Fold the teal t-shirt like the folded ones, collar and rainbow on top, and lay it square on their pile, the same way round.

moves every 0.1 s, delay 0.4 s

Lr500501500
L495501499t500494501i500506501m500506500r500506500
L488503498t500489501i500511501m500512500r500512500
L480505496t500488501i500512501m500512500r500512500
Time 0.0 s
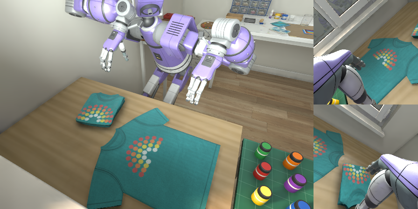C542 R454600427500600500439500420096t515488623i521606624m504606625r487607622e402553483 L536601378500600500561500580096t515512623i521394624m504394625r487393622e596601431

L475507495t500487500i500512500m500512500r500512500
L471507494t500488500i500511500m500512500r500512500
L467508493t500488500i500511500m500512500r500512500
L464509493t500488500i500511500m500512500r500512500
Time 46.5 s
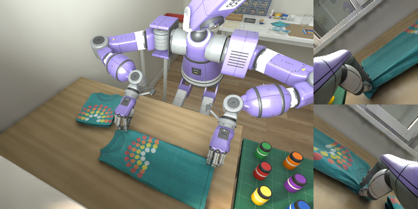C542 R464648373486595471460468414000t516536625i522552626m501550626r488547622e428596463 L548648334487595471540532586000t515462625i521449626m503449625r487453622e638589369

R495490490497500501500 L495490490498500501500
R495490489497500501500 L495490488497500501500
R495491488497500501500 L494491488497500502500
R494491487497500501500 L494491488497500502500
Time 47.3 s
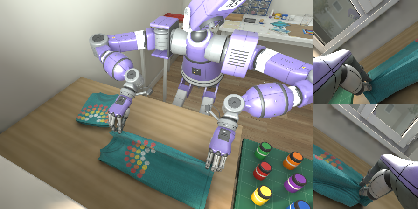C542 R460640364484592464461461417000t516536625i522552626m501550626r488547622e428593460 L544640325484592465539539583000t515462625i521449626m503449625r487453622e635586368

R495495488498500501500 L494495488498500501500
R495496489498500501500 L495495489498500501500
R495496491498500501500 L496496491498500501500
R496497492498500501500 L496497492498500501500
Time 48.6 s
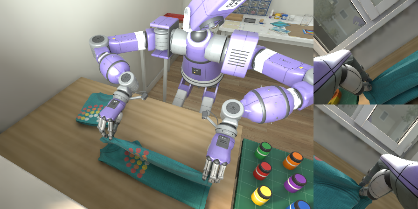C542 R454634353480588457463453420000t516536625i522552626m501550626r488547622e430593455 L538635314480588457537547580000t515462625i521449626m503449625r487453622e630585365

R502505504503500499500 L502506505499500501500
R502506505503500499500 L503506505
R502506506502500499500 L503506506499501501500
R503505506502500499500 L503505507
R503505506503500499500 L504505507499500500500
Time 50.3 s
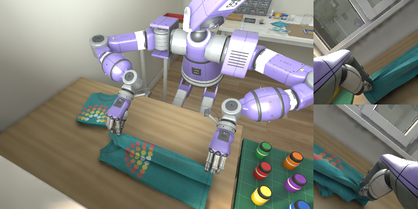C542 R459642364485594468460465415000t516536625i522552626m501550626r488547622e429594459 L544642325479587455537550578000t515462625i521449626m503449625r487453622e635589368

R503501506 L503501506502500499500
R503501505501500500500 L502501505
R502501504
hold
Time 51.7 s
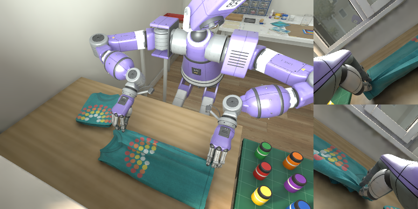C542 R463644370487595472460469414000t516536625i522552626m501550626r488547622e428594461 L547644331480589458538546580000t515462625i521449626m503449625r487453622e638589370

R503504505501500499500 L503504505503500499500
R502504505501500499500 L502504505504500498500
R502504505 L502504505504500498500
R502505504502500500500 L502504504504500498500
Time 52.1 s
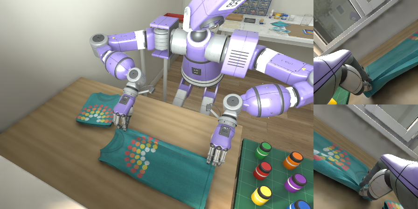C542 R464646373487595473459470414000t516536625i522552626m501550626r488547622e428594462 L548646333482591462539542582000t515462625i521449626m503449625r487453622e638589370

R502505504502500499500 L502505503503500498500
R502504503 L501504503503500499500
R501503502501500499500 L501503503503500499500
L501502501
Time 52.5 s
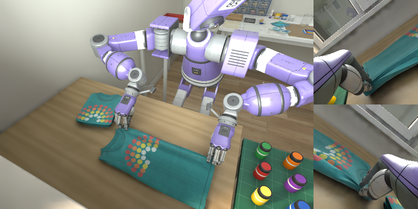C542 R465648376488596474459472413000t516536625i522552626m502550626r488547622e428595463 L549648336485594468540535585000t515462625i521449626m503449625r487453622e639588370

R500500500
L500500500
hold
Rt504537482 Li498522490
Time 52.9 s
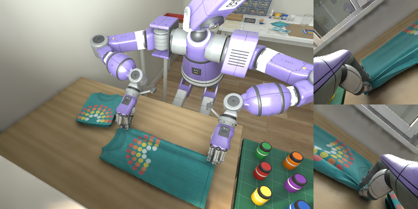C542 R465650377489597476459474413000t516536625i522552626m502550626r488547622e428596463 L550649337486595472540531586000t515463625i521449626m503449625r487453622e639588370

R500500500501500500500t502524490i498489495m502498497r499508501 L500500500501500499500t503478490i499511495m501500498r499492501
R500500501502500500500t500497499i499511501m502516501r499519502 L500500500502500499500t501504499i500489500m501488500r499479502
R500500501502499500500t499480499i500526500m501527500r499528501 L500500500502500499500t500523500i500475500m501476501r499472502
R500500500502499500500t499474500i499527499m501526500r500525499 L500500500502500499500t500528501i500475500m501473500r500476499
R500500501502500499500i499519498m501516499r501515498 L500499500502500499500t500522500i500481499m500481500r502487498
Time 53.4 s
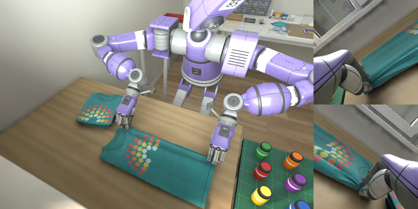C542 R465650377490597477459475413001t516536625i522552626m502551626r487549622e428596463 L550650338487595473541530586000t515462625i521448626m503448625r487451622e638588370

R501500501502500499500t500491500r501507498 L500499500503500498500t500508499i500491499m500492499r501493498
R501500501502500499500i500501500 L500499501503500498500
R501500501503500499500t501501500 L500499501503500498500i500499500r500498500
R501499502503500498500 L500500502504500498500
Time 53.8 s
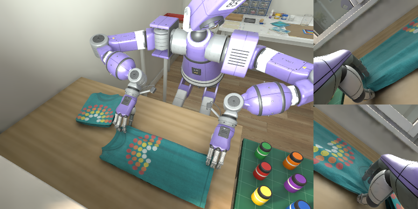C542 R466650377490597480459477412049t515515625i521579626m503579626r487578622e428595463 L550650338488596476541527587048t515486625i521423626m504421625r487422622e638587370

R501499503503500498500 L501500503504500499500
R501500504504500498500 L502499504504500498500
R502499504504500499500 L502499504504500498500
R502499504504500499500 L502499504504500498500
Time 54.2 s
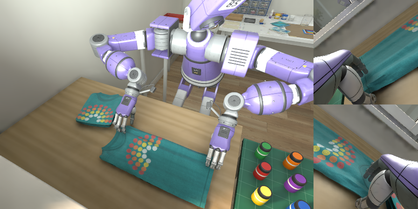C542 R466650378492598484459482411052t515513625i521580626m504580625r487580621e428594462 L550650338491598481542521588052t515487624i521420625m504419625r487419622e637585369

R502498504504500498500 L502498504504500498500
R502498504504500498500 L502498504505500498500
R502497504504500498500 L502497504505500498500
R502494504504501498500 L502494504505499497500
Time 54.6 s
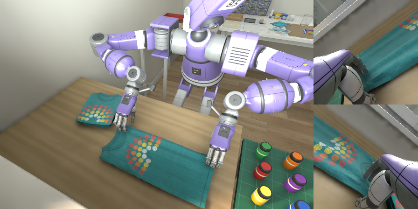C542 R467649380494599489459488410052t515514625i521580626m504580625r487580621e428593462 L551649340494599487542515589052t515487624i521420625m504419625r487419622e638584370

R501490504504501498500 L502490504505500497500
R502488504504500498500e499489501 L501487504505500498500
R502486504504500498500 L502486503504500498500
R502485503 L502485502
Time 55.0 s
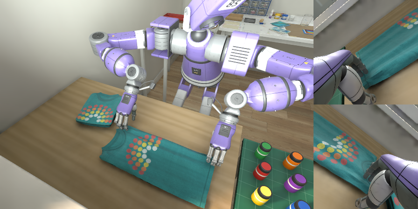C542 R468648382497600495458495410052t515514625i521580626m504580625r487580621e428591462 L552648342497600494542507591052t515487624i521420625m504419625r487419622e637582370

R501484501 L501484501
R500483501 L500483501
R500482501 L500482501
R500480500 L500480501
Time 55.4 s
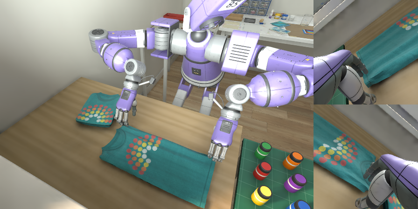C542 R469643384500600500457500409052t515514625i521580626m504580625r487580621e428588462 L553642344500600499542501591052t515487624i521420625m504419625r487419622e638579370

R501479500 L500480501501500500500e502497502
R500479500 L500479500
R500480500 L500480500
R500488500 L500487500
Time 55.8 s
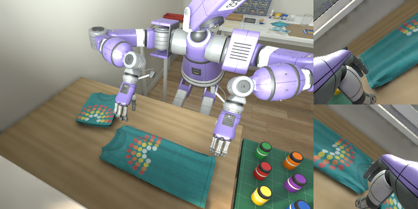C542 R469634384500600500458500409052t515514625i521580626m504580625r487580621e428584463 L553634345500600499542501591052t515487624i521420625m504419625r487419622e639576372

hold
hold
R500500500
R500500500500499500500 L500500500
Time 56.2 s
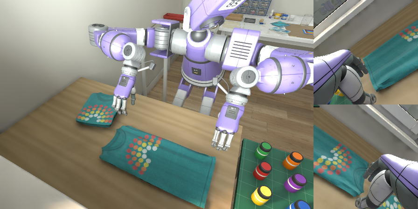C542 R469626384500600500458500409052t515514625i521580626m504580625r487580621e428581463 L553626345500600500542500591052t515487624i521420625m504419625r487419622e639574373

R501500497499498500500 L500498500
R502500493497496500500 L500496500
R503500490496495501500 L500494499
R504500488495494501500 L500493500
R504500486494493501500 L501492500
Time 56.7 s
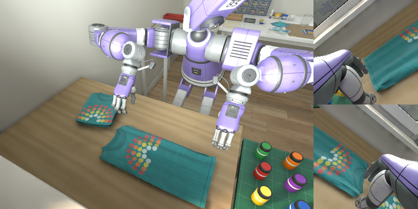C542 R469626384500600500458500409052t515514625i521580626m504580625r487580621e428581463 L553626345500600500542500591052t515487624i521420625m504419625r487419622e639574373

R504500485493492500500 L501491500
R505500484493492500500 L501491499
R505501483493491501500 L500490500
R506501482492490501500e500502498 L500489500
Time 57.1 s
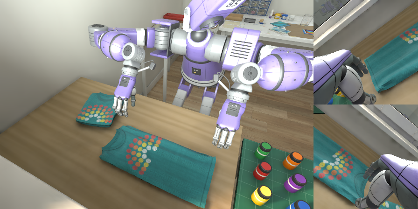C542 R470626380499600495465495407052t515514625i521580626m504580625r487580621e428582462 L553623345500600500542500591052t515487624i521420625m504419625r487419622e639573373

R506500481491490501500 L500489500
R505499481491490501500 L501489499
R505500481492490500500 L501489499
R505501481492490500500 L500489500
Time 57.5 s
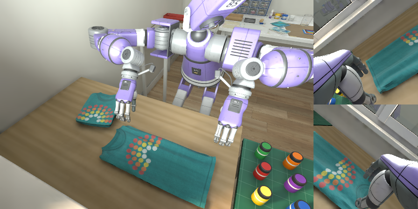C542 R473626371500599483479483404052t515514625i521580626m504580625r487580621e428584461 L553619345500600500542500591052t515487624i521420625m504419625r487419622e640571374

R506501481492491501500 L500489500
R505501481492491501500 L500489500
R505500482492491500500 L501490500
R505500484492491500500 L501490499
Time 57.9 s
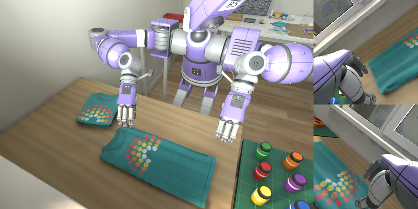C542 R475626364502596473492473404052t515514625i521580626m504580625r487580621e429586460 L554614344500600500542500591052t515487624i521420625m504419625r487419622e640570375

R504500485493492501500 L500491499
R503501486494493501500 L500492500
R503501487494494500500 L500492500
R503501489495494500500 L501494500
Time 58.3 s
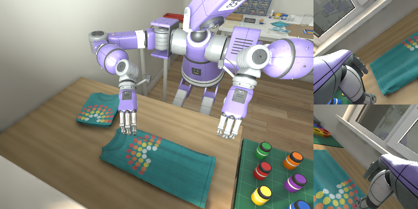C542 R478626355506592462505462408052t515514625i521580626m504580625r487581621e429589457 L554610344500600500543500591052t515487624i521420625m504419625r487419622e640568375

R502500491496496500500 L500495500
R501500495498498500500
R501500499 L500499500
hold
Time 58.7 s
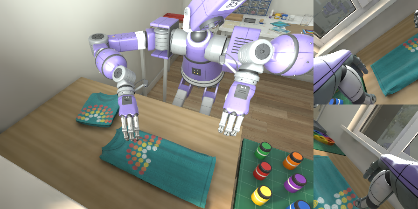C542 R479626348509588454516453413052t515514625i521580626m504580625r487581621e430591455 L554606344500600500542500591052t515487624i521420625m504419625r487419622e639566376

hold
hold
R500500500500500499500
R502500500501500497500
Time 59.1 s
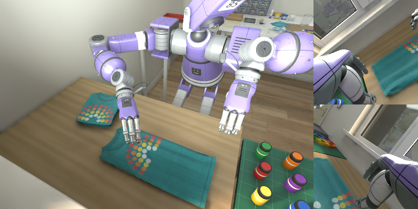C542 R480626346511587452520450416052t515514625i521580626m504580625r487581621e430592453 L554605344500600500542500591052t515487624i521420625m504419625r487419622e639566376

R504501501502501494500
R506501502504501491500
R508501503505502488500
R511500503506502484500
R513499503508502481500e500497499
R514497503509503478500e501496497
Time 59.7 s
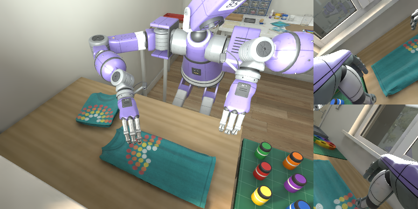C542 R481626346515587453517451415052t515514625i521580626m504580625r487581621e430592453 L554605344500600500542500591052t515487624i521420625m504419625r487419622e639566376

R515496503510504475500e501501498
R516494503511505473500e501503498
R517491503513506469500e501500497
R516488502514506467500e500501499
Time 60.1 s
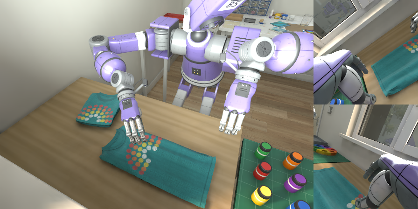C542 R487626348537585462501458409052t515514625i521580626m504580625r487581621e430591453 L554605344500600500542500591052t515487624i521420625m504419625r487419622e639566376

R515485500515507465500e501503497
R514482499516508463500e501502497
R512479497518508461500e501502497
R508477495519509459500e501501497
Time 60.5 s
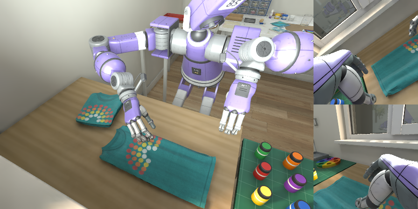C542 R495623350564571471483476404052t515514625i521580626m504580625r487581621e430592452 L554605344500600500542500591052t515487624i521420625m504419625r487419622e639566376

R504477493520510457500e501501497
R499476491521510455500e501502497
R495476488522511455500
R490478486524511453500
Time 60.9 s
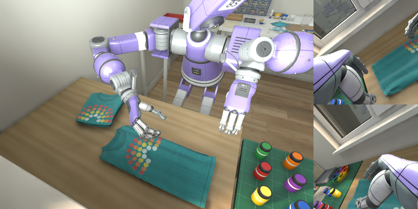C542 R502612349593528475469521407052t515514625i521580626m504580625r487580621e431593450 L554605344500600500542500591052t515487624i521420625m504419625r487419622e639566376

R486481484524511452500
R482485483525511452500e501501497
R480490483525511453500e501497497
R478495483525511453500
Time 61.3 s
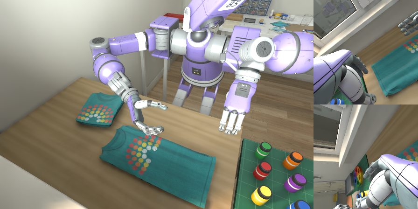C542 R502601345591481463481561423052t515514625i521580626m504580625r487580621e431593449 L554605344500600500542500591052t515487624i521420625m504419625r487419622e639566376

R477501484525511452500
R476507485527511451500
R478511487526511453500
R481514489525510454500
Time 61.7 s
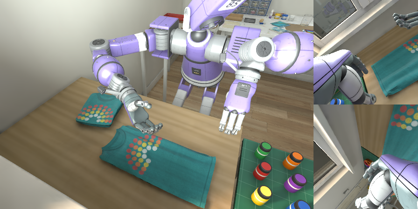C542 R493593337554446435526584452052t515514625i521580626m504580625r487580621e432595448 L554605344500600500542500591052t515487624i521420625m504419625r487419622e639566376

R483518491525510455500e501503497
R486521493525510456500e501503497
R489523496525511456500e501502498
R493521499524510459500e501501498
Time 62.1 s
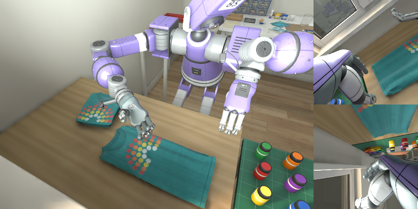C542 R480597328498461408579556475052t515514625i521580626m504580625r487581621e432596446 L554605344500600500542500591052t515487624i521420625m504419625r487419622e639566376

R496521501524510460500
R499521503524510461500
R503518504522510464500
R506517506521509468500
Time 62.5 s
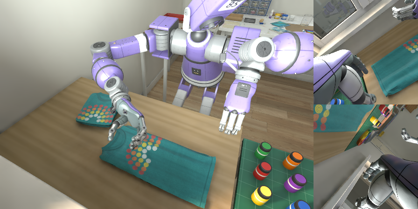C542 R473608326472508404596505473052t515514625i521580626m504580625r487580621e433597445 L554605344500600500542500591052t515487624i521420625m504419625r487419622e639566376

R507515507520508470500e501504499
R508511508519508472500
R510509509518507475500
R510507509516505478500
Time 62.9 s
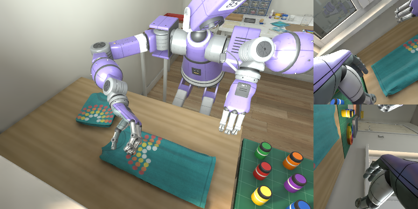C542 R474618328478556420582466454052t515514625i521580626m504580625r487581621e433597444 L554605344500600500542500591052t515487624i521420625m504419625r487419622e639566376

R510505508515504481500
R510504507513504484500
R508502507510503487500
R507502506508502489500
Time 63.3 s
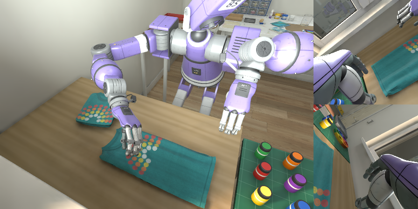C542 R478623332495579439561454436052t515514625i521580626m504580625r487580621e434598443 L554605344500600500542500591052t515487624i521420625m504419625r487419622e639566376

R505501504506502492500
R503500502504501495500
hold
R500500500
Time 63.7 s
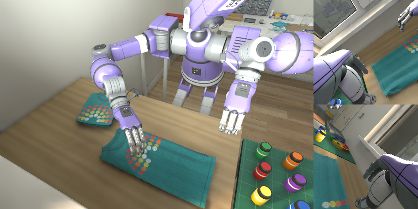C542 R483626336515589456545455423052t515514625i521580626m504580625r487581621e434599443 L554605344500600500542500591052t515487624i521420625m504419625r487419622e639566376

hold
hold
hold
L501500499
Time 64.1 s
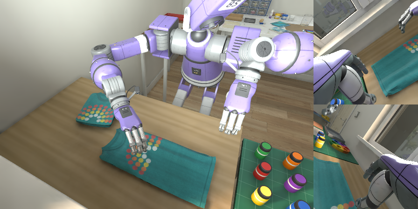C542 R484626337520590461541456420052t515514625i521580626m504580625r487581621e434599443 L554605344500600500542500591052t515487624i521420625m504419625r487419622e639566376

L503499498499499500500
L505497497499497501500
L507495496500496502500
L510494495500495502500
L513493494500494503500e510500509
L515492493500493504500e512500511
